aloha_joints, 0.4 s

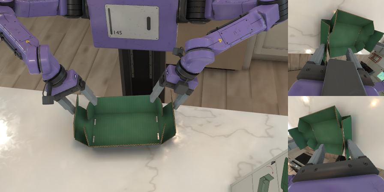R joints 118 42 69 93 107 86 9, 517 -105 126, -7 44 -90, 14 -88 -44, 72. L joints 130 56 60 111 -31 -77 75, 477 150 127, 7 -44 -89, 14 -88 45, 72. Torso joints 712. Base. Camera 1260 197 928, -70 -10 -71, -12 99 -2
[2.268, 0.983, 1.052, 1.931, -0.548, -1.347, 1.312, 0.77, 2.064, 0.732, 1.203, 1.616, 1.874, 1.500, 0.148, 0.76, 0.712, 0.000, 0.000, 0.000]

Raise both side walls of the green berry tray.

[2.189, 0.882, 1.118, 1.905, -0.572, -1.189, 1.307, 0.59, 2.005, 0.667, 1.270, 1.627, 1.946, 1.385, 0.255, 0.58, 0.712, 0.000, 0.000, 0.000]
